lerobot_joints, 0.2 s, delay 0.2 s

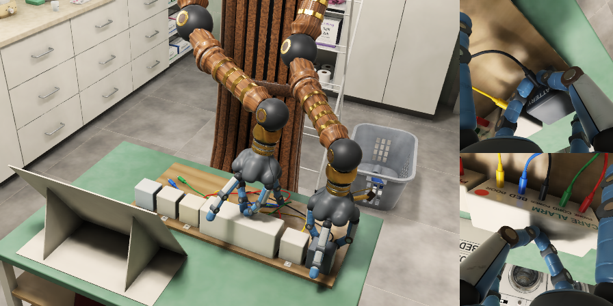R joints -16 41 -49 49 18 -81 3, 687 139 974, 16 -14 -98, 64 77 0, 0, tips 0 -6 179, 126 0 173, 0 8 178, -115 0 177. L joints -24 29 61 65 -23 -78 -128, 686 367 907, 7 0 -100, 14 99 1, 4, tips 0 13 178, 121 0 175, 8 -11 176, -123 0 175. Torso joints 694. Camera 1743 360 1854, -81 -21 -55, -28 96 5
{"right_j1.pos": -16.0, "right_j2.pos": 41.1, "right_j3.pos": -48.9, "right_j4.pos": 49.4, "right_j5.pos": 17.8, "right_j6.pos": -81.1, "right_j7.pos": 3.0, "right_grip.pos": 0, "right_thumb_x.pos": 0.0, "right_thumb_y.pos": -6.2, "right_thumb_z.pos": 178.7, "right_index_x.pos": 126.0, "right_index_y.pos": 0.1, "right_index_z.pos": 173.0, "right_middle_x.pos": -0.1, "right_middle_y.pos": 8.3, "right_middle_z.pos": 178.5, "right_ring_x.pos": -115.1, "right_ring_y.pos": 0.5, "right_ring_z.pos": 177.3, "left_j1.pos": -23.7, "left_j2.pos": 28.9, "left_j3.pos": 61.3, "left_j4.pos": 65.3, "left_j5.pos": -23.3, "left_j6.pos": -77.7, "left_j7.pos": -128.4, "left_grip.pos": 2, "left_thumb_x.pos": 0.0, "left_thumb_y.pos": 12.7, "left_thumb_z.pos": 177.7, "left_index_x.pos": 121.1, "left_index_y.pos": 0.2, "left_index_z.pos": 175.3, "left_middle_x.pos": 8.2, "left_middle_y.pos": -10.9, "left_middle_z.pos": 176.0, "left_ring_x.pos": -122.8, "left_ring_y.pos": 0.4, "left_ring_z.pos": 174.8, "t1.pos": 694.2}

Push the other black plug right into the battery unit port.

{"right_j1.pos": -16.5, "right_j2.pos": 41.0, "right_j3.pos": -48.9, "right_j4.pos": 47.7, "right_j5.pos": 17.9, "right_j6.pos": -79.3, "right_j7.pos": 3.1, "right_grip.pos": 0, "right_thumb_x.pos": 0.0, "right_thumb_y.pos": 0.4, "right_thumb_z.pos": 175.3, "right_index_x.pos": 129.0, "right_index_y.pos": 0.0, "right_index_z.pos": 170.9, "right_middle_x.pos": -0.2, "right_middle_y.pos": -1.0, "right_middle_z.pos": 173.2, "right_ring_x.pos": -115.0, "right_ring_y.pos": 0.5, "right_ring_z.pos": 177.4, "left_j1.pos": -24.2, "left_j2.pos": 28.3, "left_j3.pos": 61.3, "left_j4.pos": 66.3, "left_j5.pos": -22.3, "left_j6.pos": -77.9, "left_j7.pos": -128.8, "left_grip.pos": 0, "left_thumb_x.pos": 1.0, "left_thumb_y.pos": -14.3, "left_thumb_z.pos": 158.7, "left_index_x.pos": 121.0, "left_index_y.pos": 0.2, "left_index_z.pos": 175.4, "left_middle_x.pos": -6.0, "left_middle_y.pos": 23.2, "left_middle_z.pos": 149.0, "left_ring_x.pos": -128.8, "left_ring_y.pos": 0.4, "left_ring_z.pos": 170.4, "t1.pos": 693.3}
